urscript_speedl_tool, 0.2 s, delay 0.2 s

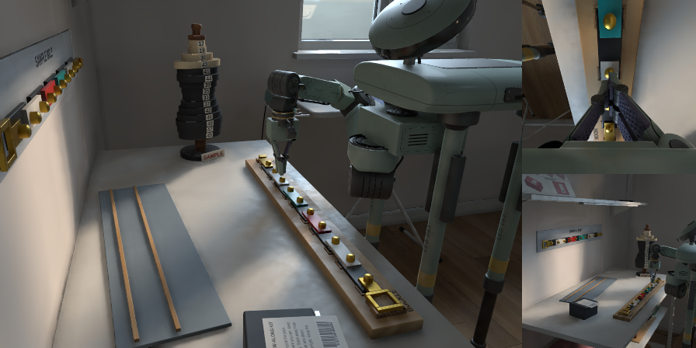R 68 441 1174, 1 100 0, -96 1 -27, 0. Base. Camera 514, 1 37 93, 100 -2 0

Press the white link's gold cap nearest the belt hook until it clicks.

speedl(in_tool([-0.053, -0.001, 0.041, 0.00, 0.00, 0.00]), a=5)
rq_move(254)
set_base([0.000, 0.000, 0.00])
